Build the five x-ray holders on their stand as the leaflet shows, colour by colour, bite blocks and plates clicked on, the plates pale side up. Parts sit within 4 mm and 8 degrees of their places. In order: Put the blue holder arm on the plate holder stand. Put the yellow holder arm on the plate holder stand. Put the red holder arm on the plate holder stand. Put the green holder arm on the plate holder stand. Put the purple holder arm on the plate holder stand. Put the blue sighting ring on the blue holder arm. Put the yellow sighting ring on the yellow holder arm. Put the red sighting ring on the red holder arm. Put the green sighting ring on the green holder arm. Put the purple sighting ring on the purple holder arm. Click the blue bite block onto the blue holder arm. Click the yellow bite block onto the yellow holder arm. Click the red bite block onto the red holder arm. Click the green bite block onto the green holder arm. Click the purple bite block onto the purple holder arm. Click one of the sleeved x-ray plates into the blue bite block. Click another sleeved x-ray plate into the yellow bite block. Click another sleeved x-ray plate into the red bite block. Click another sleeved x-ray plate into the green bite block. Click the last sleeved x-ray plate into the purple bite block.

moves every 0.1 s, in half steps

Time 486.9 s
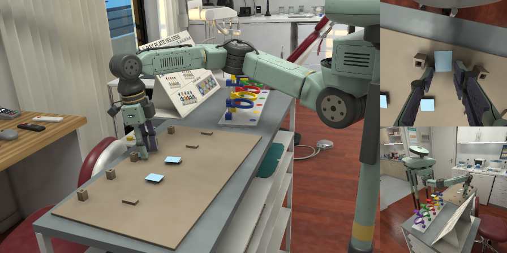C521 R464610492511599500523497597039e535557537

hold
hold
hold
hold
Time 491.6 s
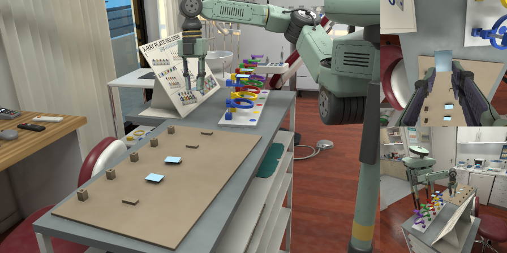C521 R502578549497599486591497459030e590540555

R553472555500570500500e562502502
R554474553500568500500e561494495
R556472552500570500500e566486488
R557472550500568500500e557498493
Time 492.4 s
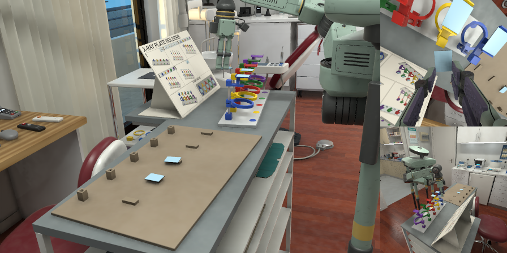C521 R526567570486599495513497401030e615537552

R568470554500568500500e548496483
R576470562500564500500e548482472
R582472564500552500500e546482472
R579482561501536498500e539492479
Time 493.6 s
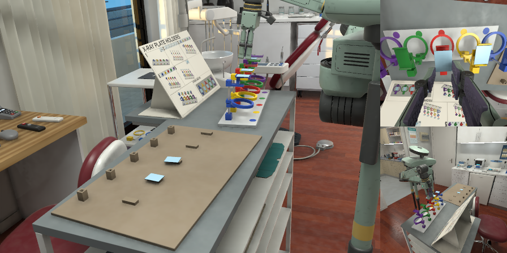C521 R549565589486599502466497406030e631538546

R497534501
R500522500
hold
R500504500498500499511
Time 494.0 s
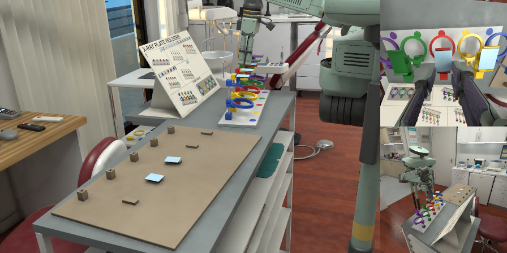C521 R549569589486599502466497406030e632540547

hold
R500500500
hold
R501500498502500501500
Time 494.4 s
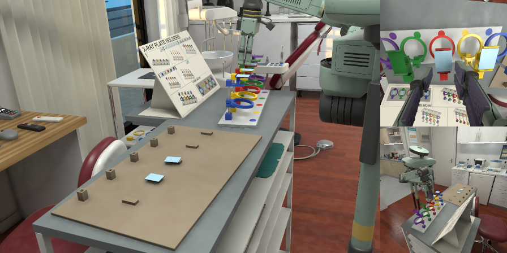C521 R549569589486599502466497406041e632540547

R506508496504496500500e512496492
R513516495508492497500
R510512496
hold
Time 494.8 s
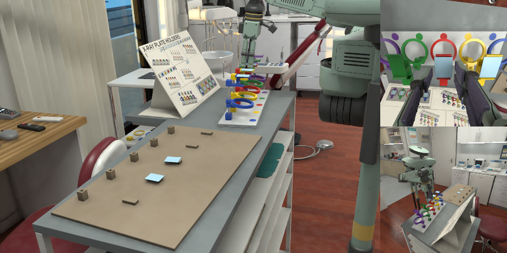C521 R551572588487599505470501405041e635540546

hold
R500500500500500500482
hold
hold
hold
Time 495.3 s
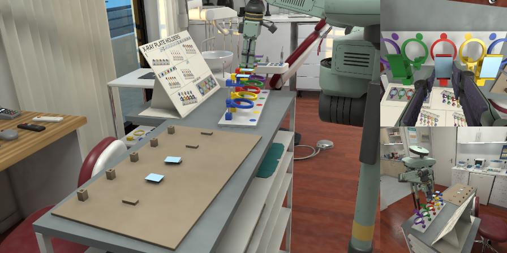C521 R551572588487599505470501405031e635540546

hold
hold
R500500500500500500492
hold
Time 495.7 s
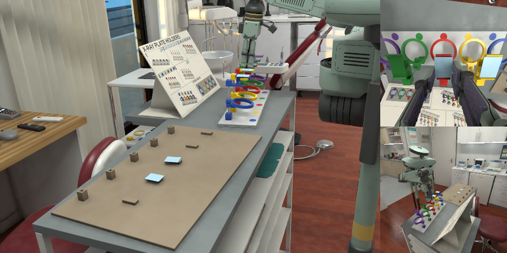C521 R551572588487599505470501405030e635540546

R500502500
R500510500
R500520500
R497520501
hold
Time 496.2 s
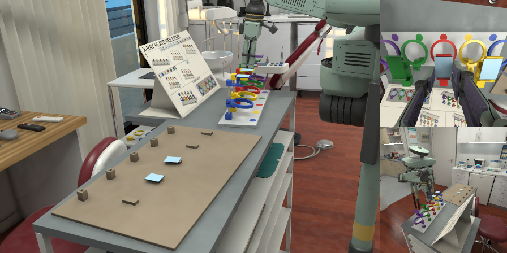C521 R551572588487599506469501405030e635541546

R497508503
R497500503
R497492501
R500484500
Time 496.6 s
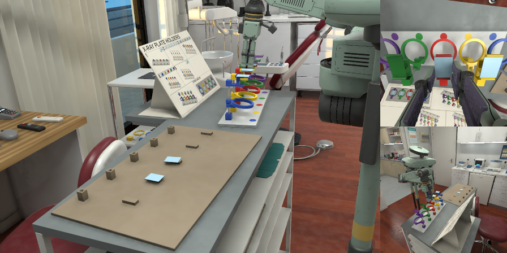C521 R551572588487599505470501405030e635541546

R501484498
hold
hold
hold
hold
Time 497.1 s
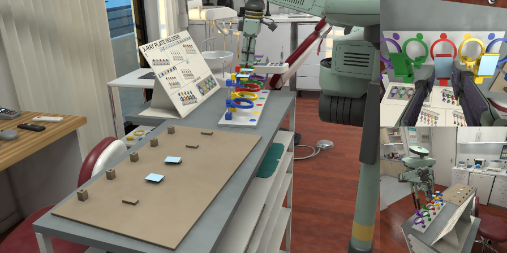C521 R551570588487599505470501405030e634540546

R500508500
R499514502
R499512502
R500504500500500500516
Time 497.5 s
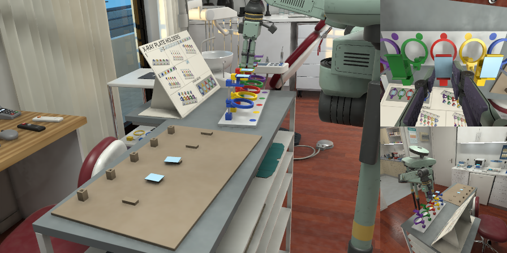C521 R551572589487599505470501405030e635541546

hold
hold
hold
hold
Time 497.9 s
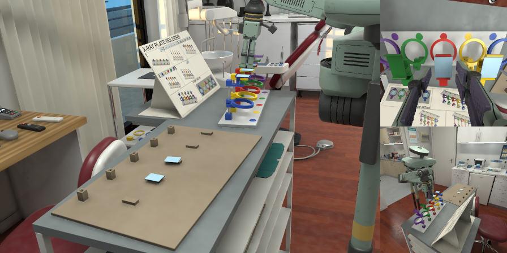C521 R551572588487599505470501405046e635541546

hold
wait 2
R502474496e497482492
R498448488
R483444469e481488503
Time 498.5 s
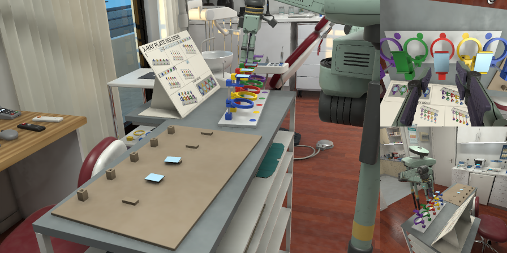C521 R551565587487599505469501405046e634538545

R464462450e475500513
R443488433499498497500e469492511
R430504419e464484509
R423520414497500497500e459484509
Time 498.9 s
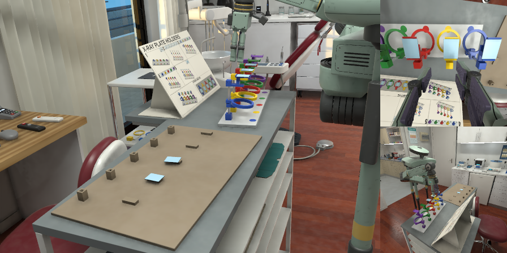C521 R538563572488599505470501405046e628536547

R424528418497500497500e453490513
R425532419497498497500e441512527
R426532417499498497500e436516528
R428532418497498497500e436502519
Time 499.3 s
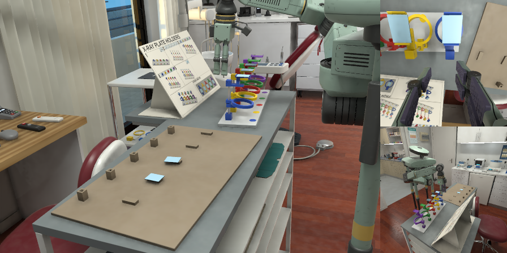C521 R523569554491600504471501404046e616537551

R428534414e427506519
R433532411497500497500e422516522
R434534408497500497500e420510514
R440532406499498497500e422500504
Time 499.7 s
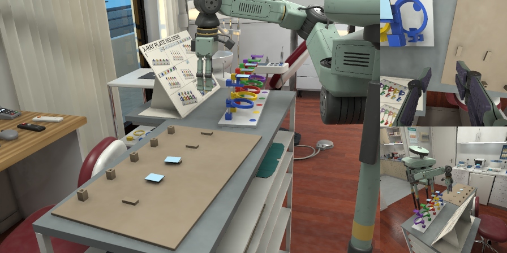C521 R510576538494600502471501404046e600538555

R444532405499498497500e414516508
R449532405497498497500e412520504
R451532404497498497500e416506493
R454532398497500497500e411512489
